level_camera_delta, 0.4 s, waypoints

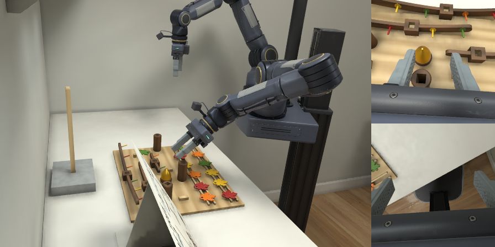R -16 305 1449, 0 100 0, 12 0 99, 110. L 3 479 993, -72 66 -22, -29 0 96, 48. Base. Camera 591, 2 36 93, 100 -6 0

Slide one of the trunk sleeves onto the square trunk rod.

R500500500500500500500 L545517499502501493500 B500500500
